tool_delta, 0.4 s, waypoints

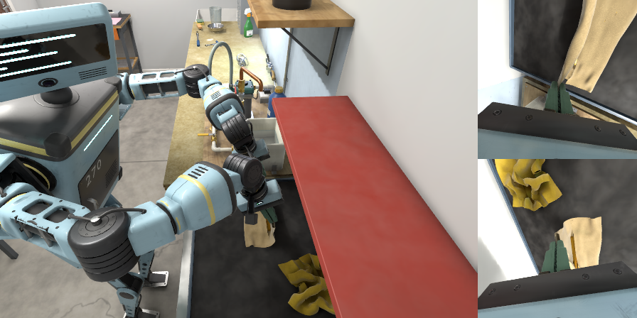R 95 631 458, 41 91 3, -91 41 -8, 2. L 81 659 661, 42 91 3, -90 42 -7, 2. Base. Camera 746, 0 67 74, 100 0 0

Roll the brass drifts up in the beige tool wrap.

R501499491499501500498 L499499490500500500499 B500500500
